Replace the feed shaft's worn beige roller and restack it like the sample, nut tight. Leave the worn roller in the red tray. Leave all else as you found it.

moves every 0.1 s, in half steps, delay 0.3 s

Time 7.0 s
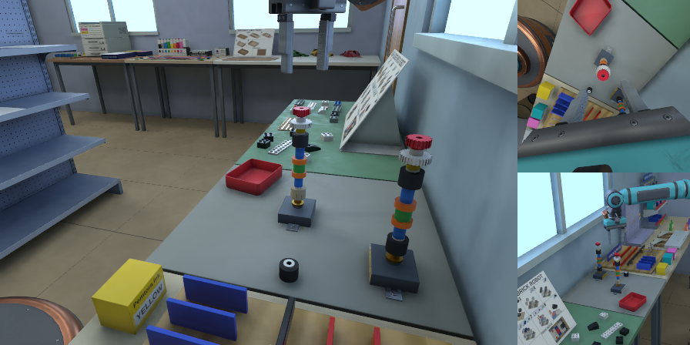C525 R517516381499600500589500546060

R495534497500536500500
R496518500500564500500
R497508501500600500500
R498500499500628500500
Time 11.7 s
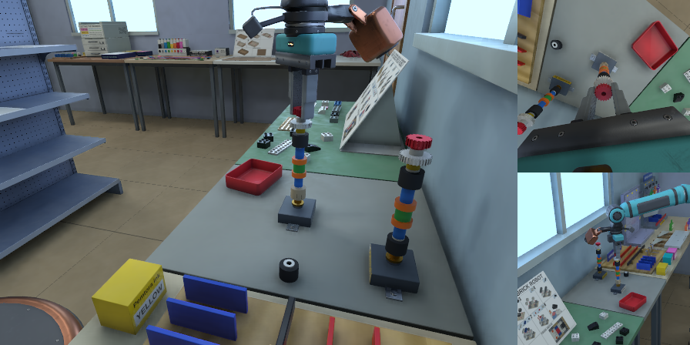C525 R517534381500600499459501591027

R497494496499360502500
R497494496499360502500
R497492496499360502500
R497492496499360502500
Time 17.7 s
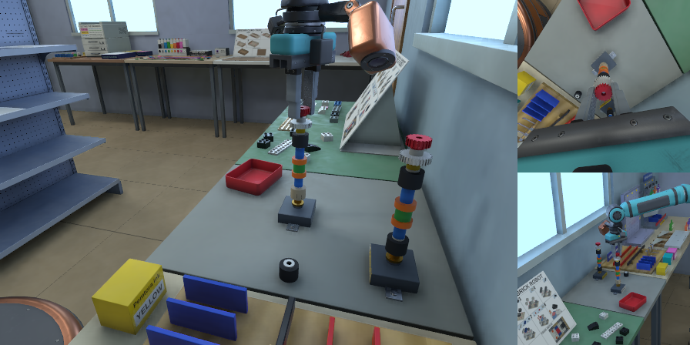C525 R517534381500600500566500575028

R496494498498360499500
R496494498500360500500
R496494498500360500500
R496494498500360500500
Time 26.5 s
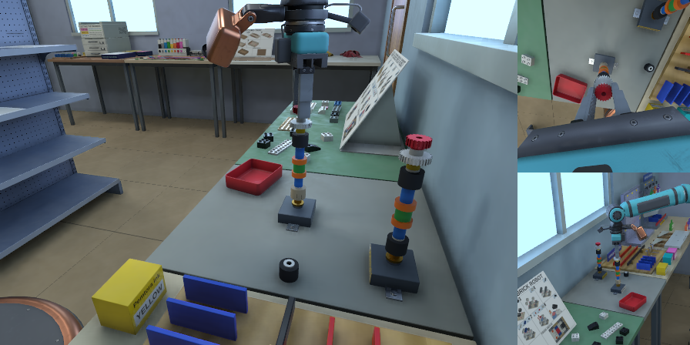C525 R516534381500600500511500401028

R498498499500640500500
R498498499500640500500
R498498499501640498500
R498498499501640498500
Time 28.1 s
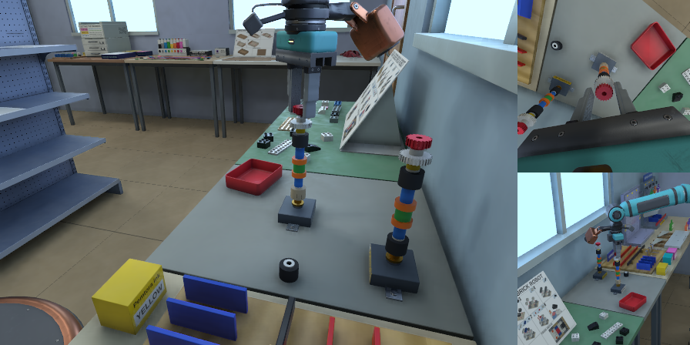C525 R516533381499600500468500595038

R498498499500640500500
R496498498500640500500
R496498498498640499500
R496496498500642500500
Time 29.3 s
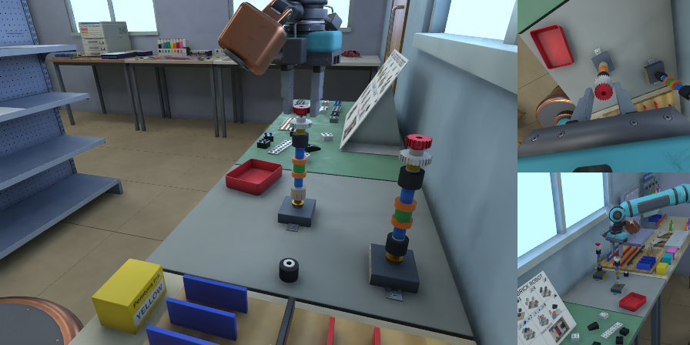C525 R516533381500600500581500442038

hold
R496496498
R496496498500492500487
R496496498500452500500
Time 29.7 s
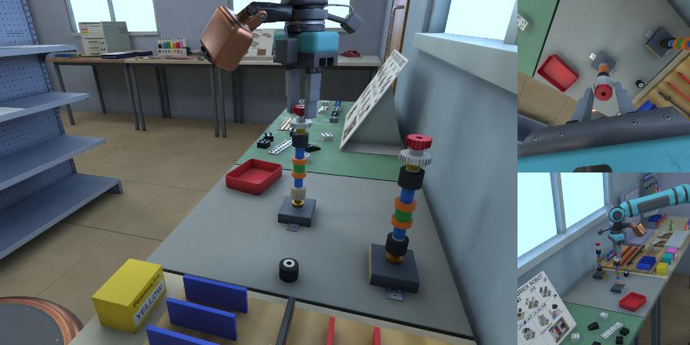C525 R516534381500600499551499414038

R498496499500408500500
R498496499502374501500
R498496499500362500500
R498496499500358500496
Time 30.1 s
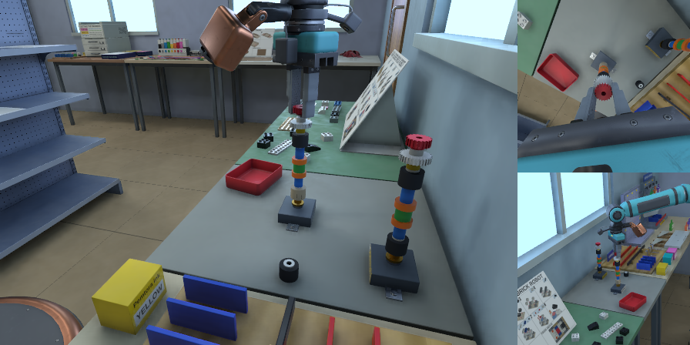C525 R516533381500600500552500415028

R498496499500358500500
R498496499500360500500
R496496498500360500500
R496496498500360500500
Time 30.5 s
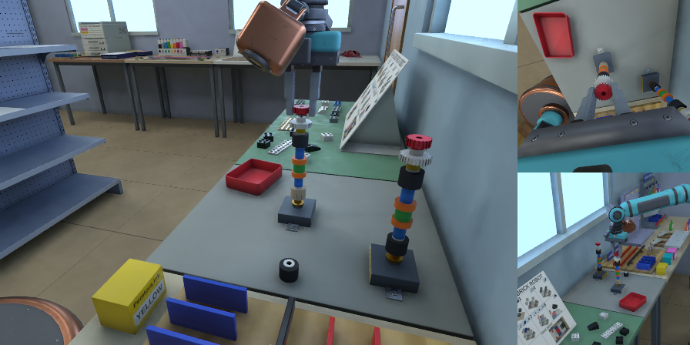C525 R516533381500600500598500480028

R496496498500360500500
R496494498500360500500
R496494498500358500500
R496494498500358500500
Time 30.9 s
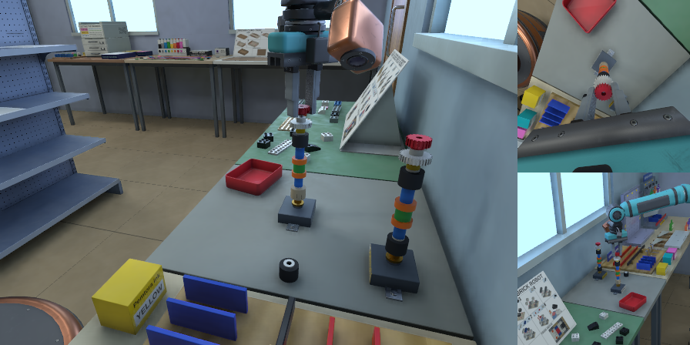C525 R517533381500600500580500560028

R496494498500360500500
R496494498500360500500
R495494497500360500500
R495494497500360500500
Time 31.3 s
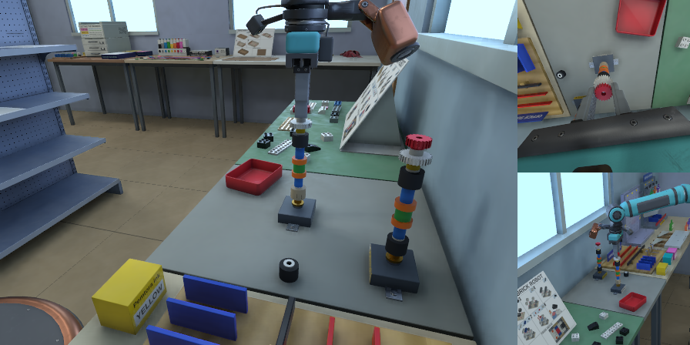C525 R517533381500600500509500600028

R495494497500360500500
R495494497500360500500
R496494495500358500500
R497494496500358500500
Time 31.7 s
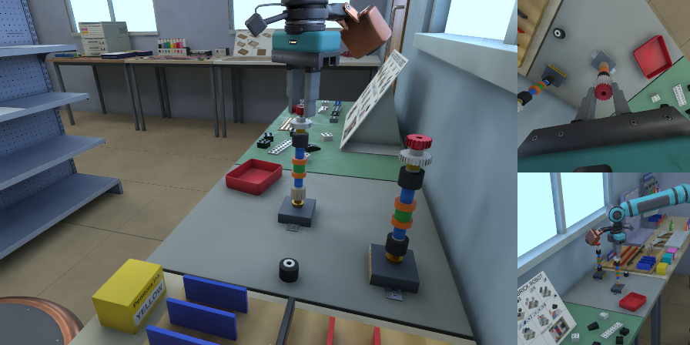C525 R517533381500600500440500580028

R497492496500360500500
R497492496500360500500
R497492496500360500500
R497492496498360499500
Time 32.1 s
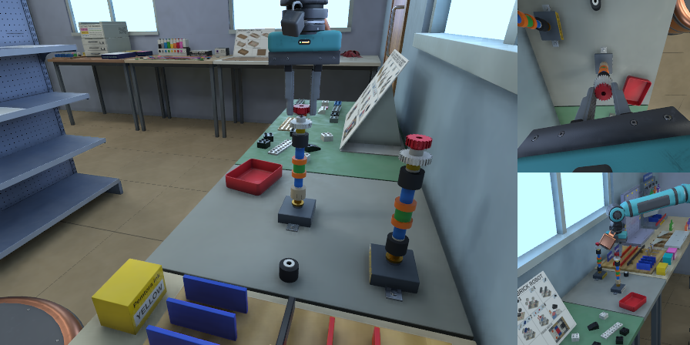C525 R516533382500600500400500499028

R497492496498360499500
R497492496498360499500
R497492496498366499500
R499492497498406499500
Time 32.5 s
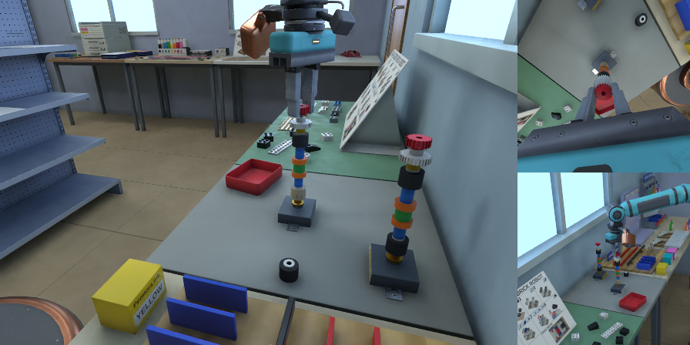C525 R516533381500600501434501425028

R499492497500450500500
hold
hold
hold
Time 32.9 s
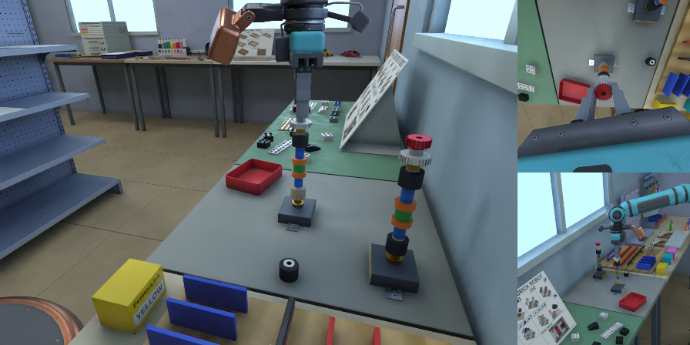C525 R516533381500600500505500400028

R499492497500548500510
R499492497498594499500
R498494499498632499500
R498498499500640500500
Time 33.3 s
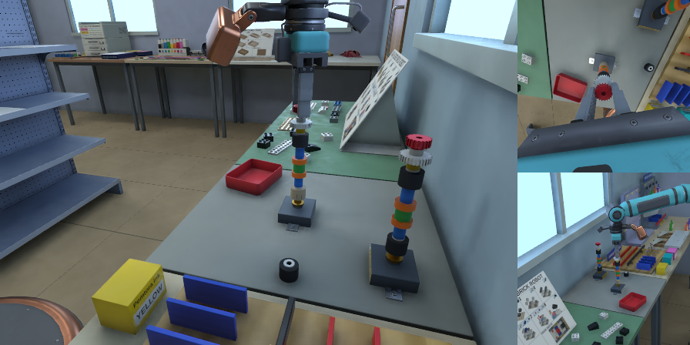C525 R516533381499600500512500401028

R496498498501642498500
R496498498501642498500
R496498498501640498500
R498498499500640500500
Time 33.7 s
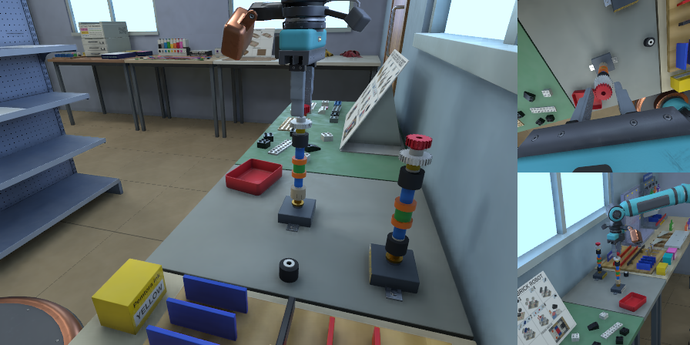C525 R516533381500600499451499413038

R498498499500640500500
R498498499500642500500
R498498499501640498500
R496496498501640498500
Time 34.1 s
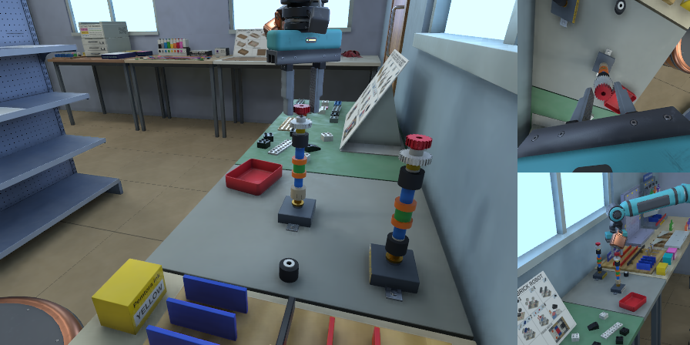C525 R516533381500600500402500478038

R496496498499640497500
R496496500498640499500
R498498499498640499500
R498498499500640500500
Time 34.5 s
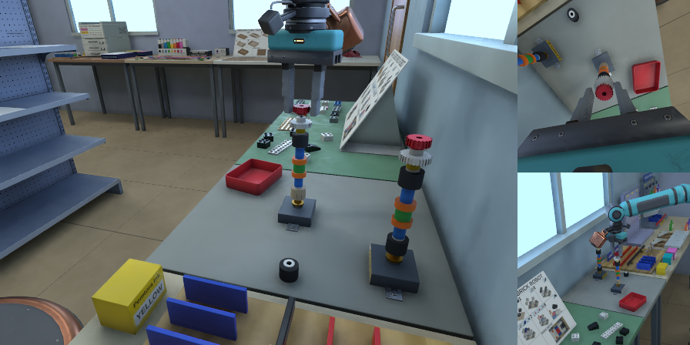C525 R517533381499600500419499558038

R498498499501642498500
R498498499500642500500
R498498499498640499500
R498498499500640500500
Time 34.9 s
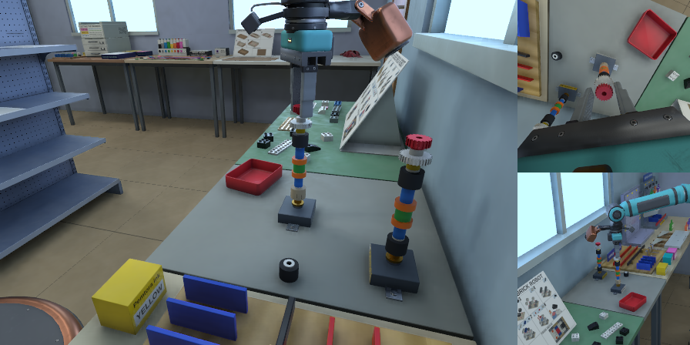C525 R516533381500600500488500599038

R498498499500640500500
R496496498500640500500
R496496498499640502500
R498498499499640502500
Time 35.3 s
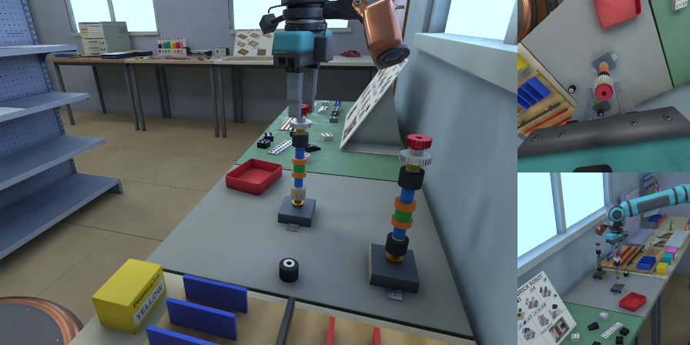C525 R517533381500600500566500575038

R498498499500640500500
R498498499500640500500
R496498498500640500500
R498496499500634500500
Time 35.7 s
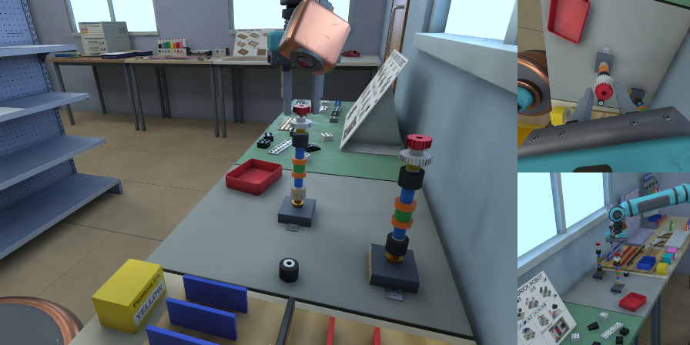C525 R516533381500600500600500501038

R498498499502596501500
hold
hold
hold
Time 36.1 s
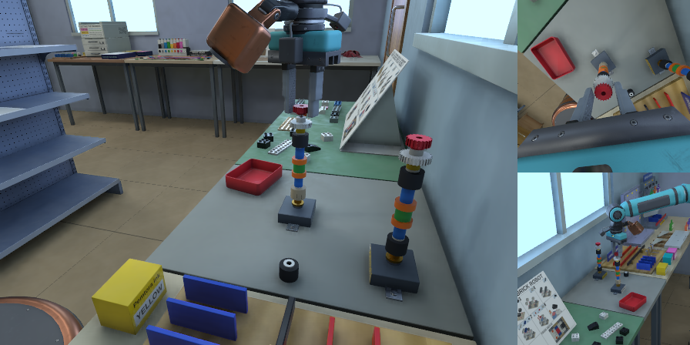C525 R516533381500600500568499427038

hold
R498496499500454500487
R498496499500406500500
R496496498498370499500
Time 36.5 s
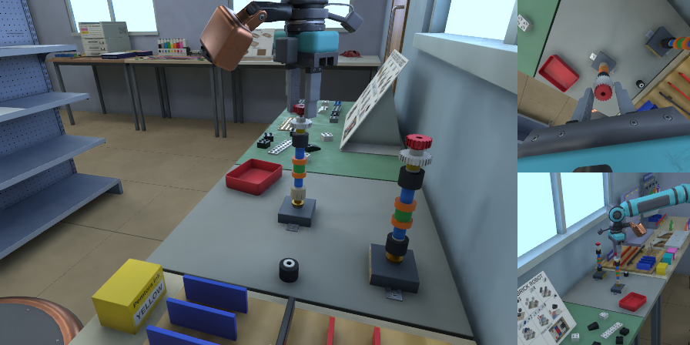C525 R516533381500600500551500414038

R496496498498360499500
R496496498500360500496
R496496498500358500500
R496494498500358500500
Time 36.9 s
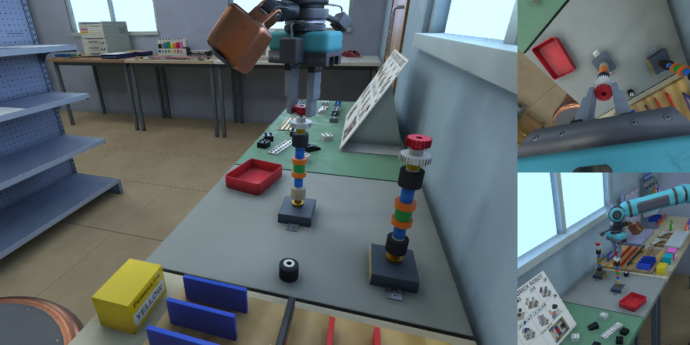C525 R516533381500600500581500442028

R496494498500358500500
R496494498501360498500
R496494498501360498500
R496494498501360498500
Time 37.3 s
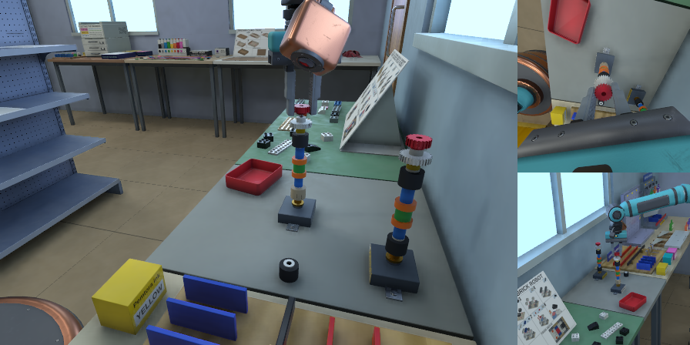C525 R516533381500600500598500522028

R496494498500360500500
R496494498500360500500
R496494498500360500500
R496496498500360500500
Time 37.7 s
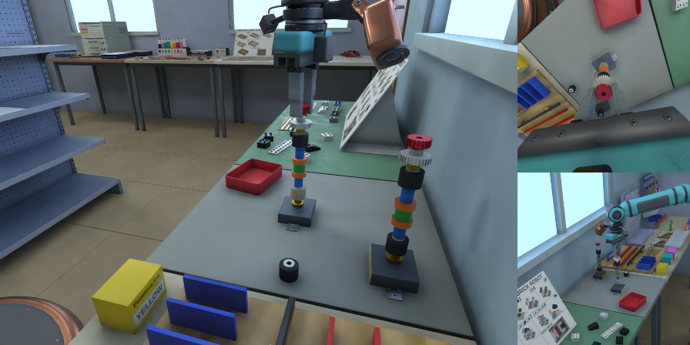C525 R517533381500600500549500587028

R496496498502360501500
R496496498502358501500
R496496498502358501500
R496496498500360500500
